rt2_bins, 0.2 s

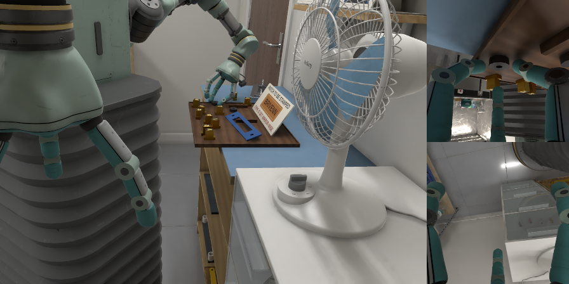R 383 -239 199, 0 0 -100, 0 100 0, 142, tips 0 -82 147, 71 41 147, -71 41 147. L 15 619 34, -21 -55 -81, 95 8 -29, 43, tips 0 31 147, 24 -14 147, -26 -15 147. Base. Camera 638 -387 391, -47 78 -41, 84 54 5

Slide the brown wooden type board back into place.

0 128 128 128 128 128 128 0 128 128 128 128 128 128 128 128 128 138 134 144 133 133 136 125 128 141 128 141 121 128 117 121 128 128 128 128
